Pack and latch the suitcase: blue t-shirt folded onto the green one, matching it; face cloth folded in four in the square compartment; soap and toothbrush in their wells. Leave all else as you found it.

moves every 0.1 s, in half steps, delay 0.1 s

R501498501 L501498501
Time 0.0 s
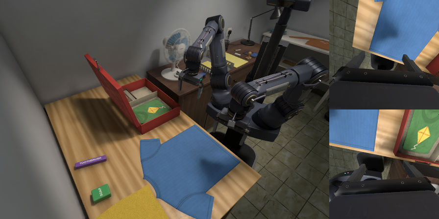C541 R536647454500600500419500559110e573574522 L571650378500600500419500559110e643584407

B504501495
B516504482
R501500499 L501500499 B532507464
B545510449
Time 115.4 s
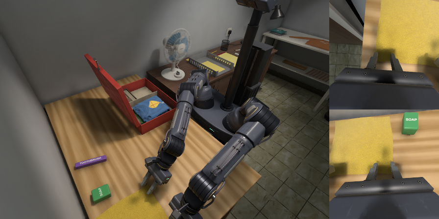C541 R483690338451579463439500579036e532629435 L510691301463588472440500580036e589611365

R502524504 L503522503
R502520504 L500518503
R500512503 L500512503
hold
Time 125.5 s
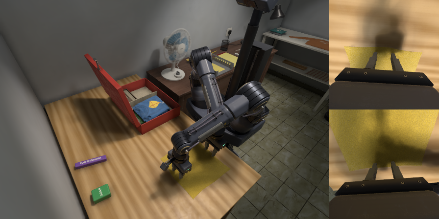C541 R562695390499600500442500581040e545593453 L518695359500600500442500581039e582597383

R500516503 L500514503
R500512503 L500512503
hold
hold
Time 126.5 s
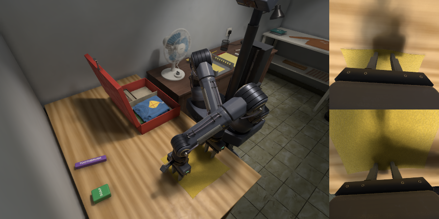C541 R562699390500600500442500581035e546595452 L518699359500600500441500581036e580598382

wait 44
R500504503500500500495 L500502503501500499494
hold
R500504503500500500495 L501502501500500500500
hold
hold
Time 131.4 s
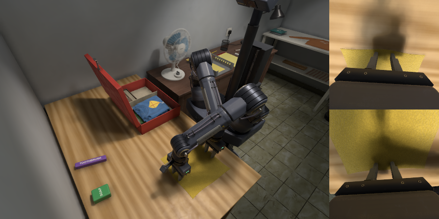C541 R562699390500600500442500581035e545595452 L518699359500600500441500581034e580598382

R500504503500500500497
hold
hold
R500504503500500500497 L502502504500500500495
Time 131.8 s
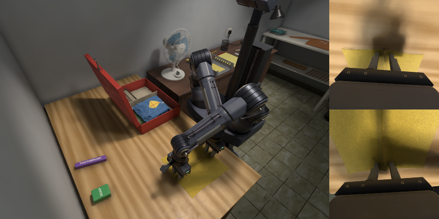C541 R562699390500600500442500581027e545595452 L518699359500600500441500581030e580598382

hold
hold
hold
hold
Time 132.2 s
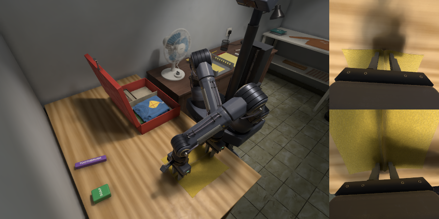C541 R562699390500600500442500581025e545595452 L518699359500600500441500581030e580598382

hold
R500504503500500500495 L501502501500500500495
hold
hold
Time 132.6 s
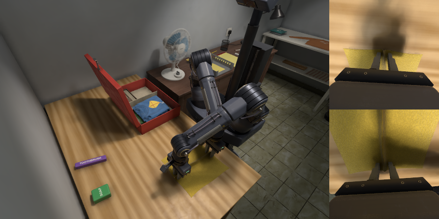C541 R562699390500600500442500581025e545595452 L518699359499600500441500581020e580598382

hold
hold
hold
R500504503500500500494 L500502503501500499495
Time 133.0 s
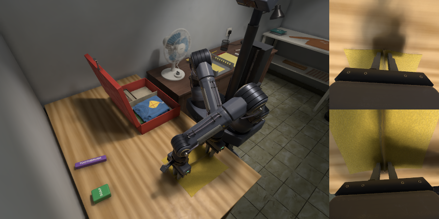C541 R562699390500600500442500581020e545595452 L518699359499600500441500581020e580598382

hold
hold
hold
R501504501500498500496 L503502503500500500495
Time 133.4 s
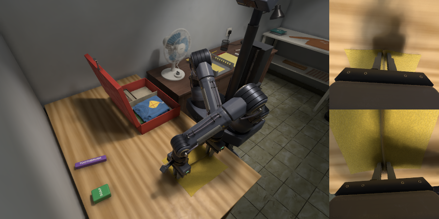C541 R562699390500600500442500581014e545595452 L518699359500600501441500581015e580598382

hold
R500504503500500500497
hold
R502504504499500501497 L501502501500500500497
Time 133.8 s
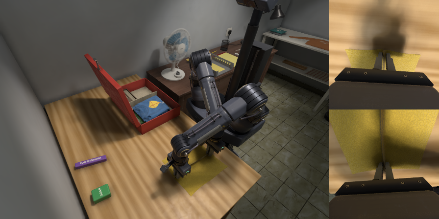C541 R562699390500600500441500581006e545595452 L518699359500600500441499581010e580598382

hold
R501504501500500500500 L500502503499500499495
hold
hold
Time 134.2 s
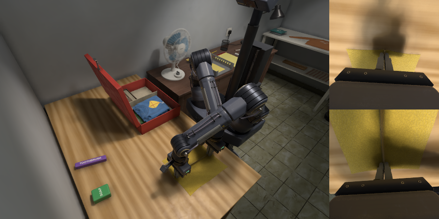C541 R562699390500600500441500581002e545595452 L518699359500600500441500581002e580598382

hold
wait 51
Le508510483
hold
R503498503 L501498501e511508483
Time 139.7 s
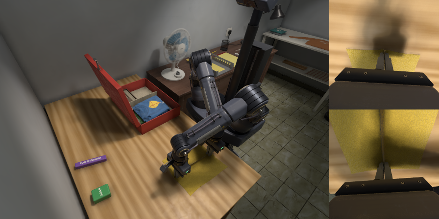C541 R562699390500600500441500581002e545595452 L518699359500600500441500581002e581599381

R502486504 L501484501e508498494
R501470501499498499500 L503468500e509490505
R501454501 L501454501499498499500e508484512
R501448501497498497500 L503448500497498497500
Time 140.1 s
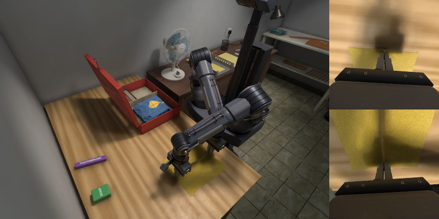C541 R562695390501600500441501581002e545593453 L518695359500600500441500581002e583598380

R503442500496498499500 L503442497497498497500
R503440500496498499500 L504440496497498497500
R504438498496498496500 L507438495493498496500
R504442498493500493500 L507440495491500495500
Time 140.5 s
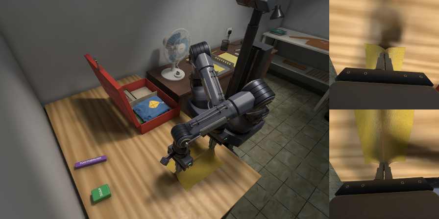C541 R563682390502600497440504580002e544589459 L519682358502600498440503580002e586594383

R506444497491500495500e484486526 L505444494490500493500
R508450494491500495500e487490520 L507450493493500493500
R507456493493500493500 L505456494493500493500
R505466494494500495500 L505466494493500496500
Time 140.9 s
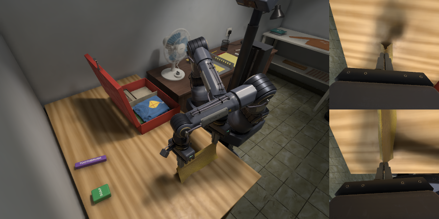C541 R564671388507599491440511579002e542585464 L520671356507599492440511579002e587591386

R504480498 L504480498
L501492501
R501500501
hold
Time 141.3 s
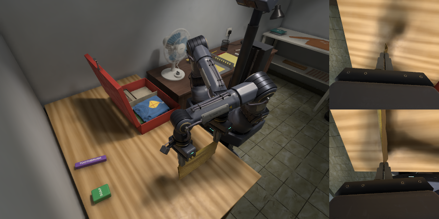C541 R564668388508599489440514579002e541584466 L521668355508599489440513579002e588590388

hold
hold
L500500503
hold
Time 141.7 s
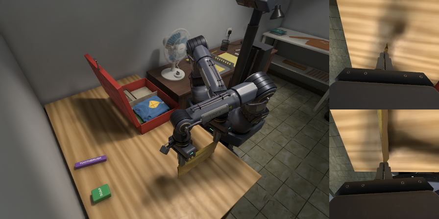C541 R564668387508599489440514579002e541585466 L521668355508599489440513579002e587590388

hold
hold
hold
hold
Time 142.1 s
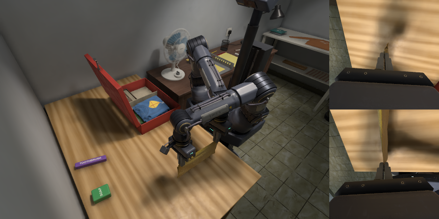C541 R564668387508599489440514579002e541585466 L521668355508599489440513579002e587590388

hold
hold
hold
hold
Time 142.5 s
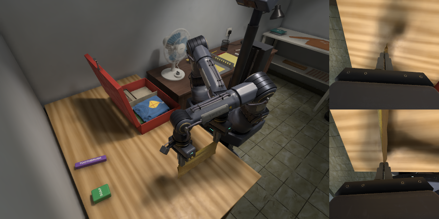C541 R564668387508599489440514579002e541585466 L521668355508599489440513579002e587590388

hold
hold
hold
hold
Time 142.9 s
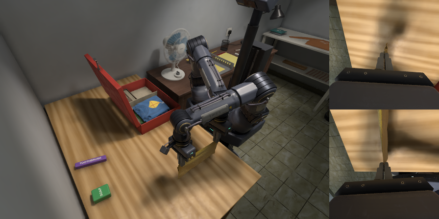C541 R564668387508599489440514579002e541585466 L521668355508599489440513579002e587590388

hold
hold
hold
R495506509496500496500 L496506507496500496500
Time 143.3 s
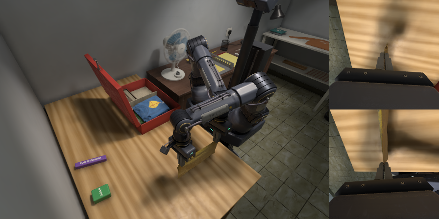C541 R564668387508599489440514579002e541585466 L521668355508599489440513579002e587590388

R491514516493500493500 L491514516493500493500
R485518522490500493500 L485518522490500493500
R487518523490500493500 L485520522488500492500
R486520525488500492500 L484522523488500492500
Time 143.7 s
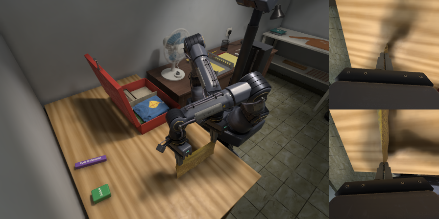C541 R562671390512598484441520578002e538583469 L518671358512598484441520578002e584591389

R481522529487500491500 L481522526487500491500
R477524531487500491500 L480522531487500491500
R479524532488500489500 L479524532487500491500
R479526532488500489500 L477526534487500491500
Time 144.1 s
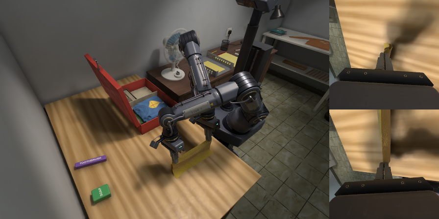C541 R558676396519595475443531576002e532582476 L514676364519595475443531576002e576593394

R477528534487500491500 L477528534487500491500
R477530534488500492500 L477530534487500491500
R479532532488500492500 L477532531488500492500
R480532531490500493500 L479530529490500493500
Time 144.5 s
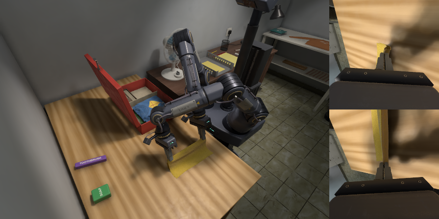C541 R553683403525591467445542573002e525582483 L509683371526591467445542572002e567598400

R480532531491500492500 L481530529490500493500
R481530526491500492500 L483530528490500493500
R483530525491500492500 L483530525491500495500
R485526522491500495500 L485526522493500496500
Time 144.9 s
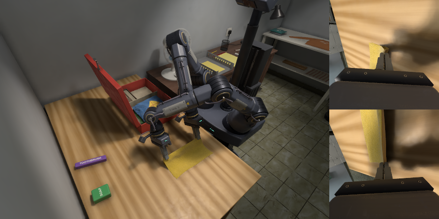C541 R548690409530587460448550569002e517585487 L505690377530587460448550569002e558604406

R487524520493500496500 L487524520493502496500
R489522517496498496500 L489522517494500495500
R491520516496500496500 L491520516494500495500
R495510509 L495510509
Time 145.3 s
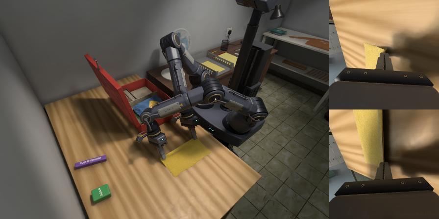C541 R545695413533584456449555567002e510590490 L501695381533584456450555567002e553610410

R500502506
hold
hold
hold
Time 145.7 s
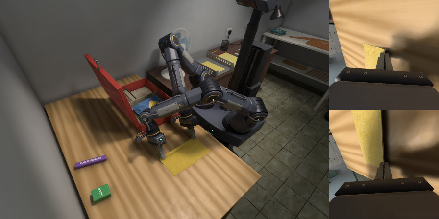C541 R545696414533583455450556566002e508591492 L501696381534583456450556566002e551612411

hold
R501500499
R503500497 L503498497
hold
R503498500
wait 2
R500498503500500500506 L500498503500500500510
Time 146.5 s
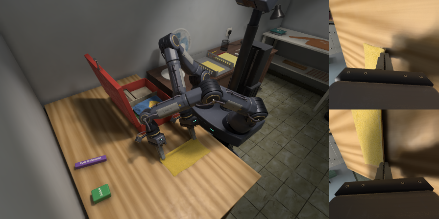C541 R545696413533583455450556566002e508591491 L501696381534583456450556566002e551612411

R497498506500500500512 L497498506500500500512
R498498509 L498496509
R496496510500500500518 L496494510500500500518
R494492513501500501500 L492492512501500501500
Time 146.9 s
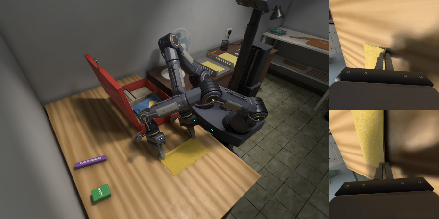C541 R544696414533583455450556566013e507591492 L500696382534583456450556566012e551612412

R491488513503500503504 L491488516504500504505
R491478516512498508500 L489478517510500509500
R489468517519498515504 L489468517519500515504
R492456512523500519500 L495456512523500519500
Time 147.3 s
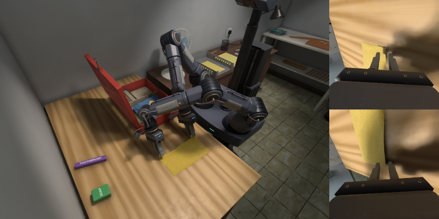C541 R542692418530587460447550569028e510588495 L498692385530587460448550569028e552611412

R496450507523502519500 L497450506523500519500
R500466503516500512500 L500466503516500512500
R501488501506500505500
hold
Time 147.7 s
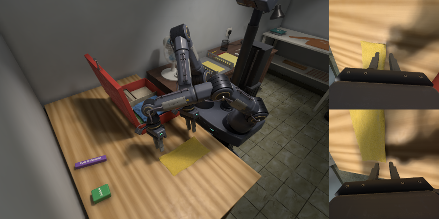C541 R541684419521594473443534575028e522580496 L497685387520594473443534575028e559603406

hold
R500498500503494503500 L511492491501506501500
R499496501505486507500 L520488481504514504500
R499494501505482510500 L526486475507518507500
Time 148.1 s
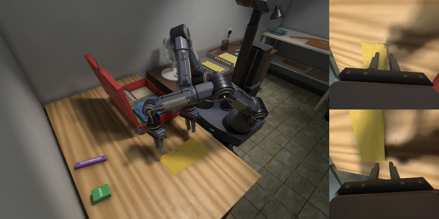C541 R540684419520595474441532574028e522580495 L498684385519594473445533577028e560602405

R497494503505482510503 L526486475509518505503e542474463
R496494502505482510500 L526484475510520507500
R494494500506480511504 L528486472509522508500
R494494500506476514500 L531486472509522508500
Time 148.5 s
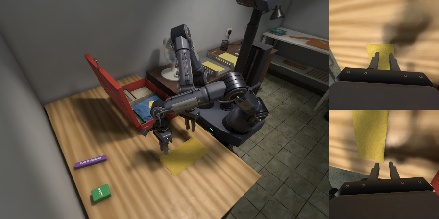C541 R539683419516597480429525566028e523580494 L503681379511597477456525586031e569596398

R493494499506476514505 L533486473510524507500
R491494498506476514500 L533486473512526508500
R490494496506474514500 L532488477512526511503
R491494495508472515500 L532490477512528511500
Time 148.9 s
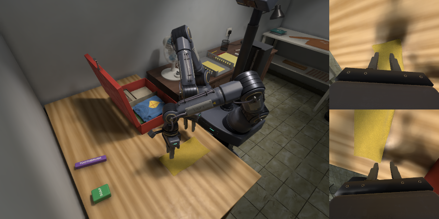C541 R537682419509599487416514552033e523580491 L510679374501599484472516595034e580591392

R491496495508472515503 L530490479513530509500
R490498493508470515500e495510479 L529492480513530509500
R488498492506470514500 L526494483512530511500
R490500491503468508500 L523496486512530511500
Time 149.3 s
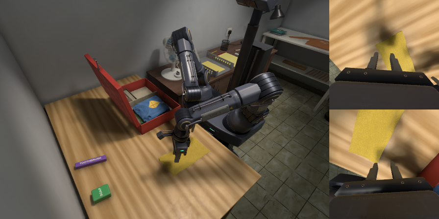C541 R535682417500600494406502533036e524581487 L516677369491599494492505600034e592589385

R491500486500466503500 L521496489512532511503
R489502482500464500500 L521498495509534511500
R489502479499464499500 L523502499506532514500
R488502478499464499500 L526506505505532515500
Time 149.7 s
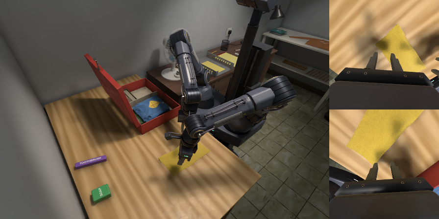C541 R532682413499600495400500508036e521584484 L521677367482598504516499599037e601589380

R488504478499466501500 L527508509506532514500
R486506477499468501500 L527508512505532513500
R486506474499466499500 L528510514505530513500
R486506474499468499500 L526512519505530513500
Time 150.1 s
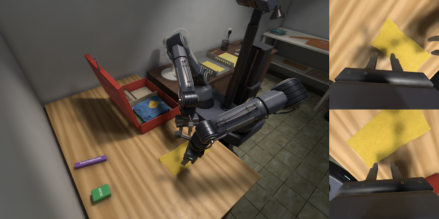C541 R530683408501600494401500483036e517588481 L526679368474596513539498592037e609589377

R488506478499468501500 L525514523506528511500
R491506478499470501500 L525516523506528511500
R489506479500472500500 L521514522505526513500
R489510479500474500500 L518516522505526510500
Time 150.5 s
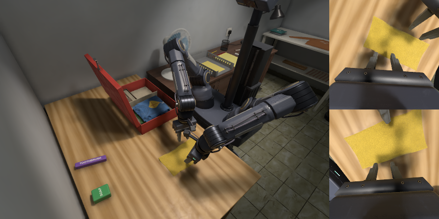C541 R527685403503600494408500461036e514592477 L531682372470592523557499582037e616590375

R491512481497474500500 L515516525505524507500
R492516482497476500500 L514520526505522507500
R494518483500480500500 L514524523505520507500
R492520485500480500500 L514528523504518504500
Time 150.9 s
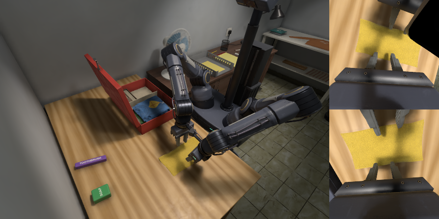C541 R525688398504600494417500444036e511597473 L534686377469590531570500571037e619593371

R494518486500482500500 L512528522504516504500
R497512494 L508516515503510503500
L505504507500504500500
L500498503
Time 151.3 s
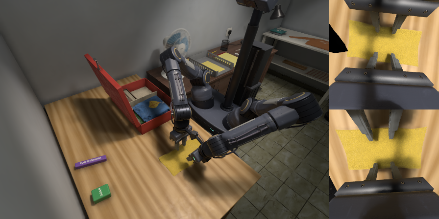C541 R524691395505600495423500436036e509601469 L536691381470588537577500564037e619597368

hold
hold
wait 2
R500496503 L502498504
hold
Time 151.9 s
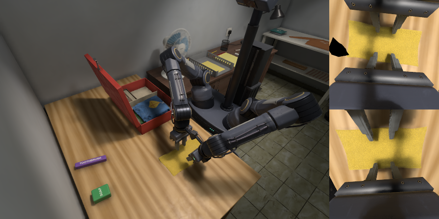C541 R524691396504600495423500436036e509601469 L536691381470588536577500564037e619596368

R500498503 L500498503
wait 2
R500514503 L500512503
R500526503 L502524504
R501530501 L502526504
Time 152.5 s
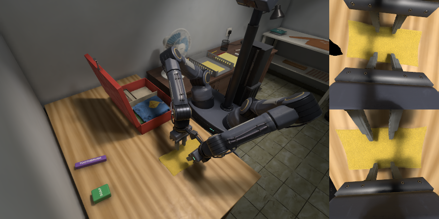C541 R524692396504600495423500436036e509601469 L536692381470588536577500564037e619597368

R501524501 L501520501
R500518503 L501516501
R500512503 L501512501
hold
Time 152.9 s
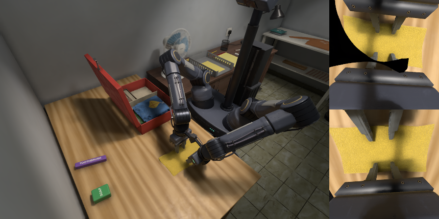C541 R524698396504600495423500436036e509603467 L536697381470588536577500564037e617599366

R501502501 L500504503500500500497
hold
hold
L500504503500500500509
hold
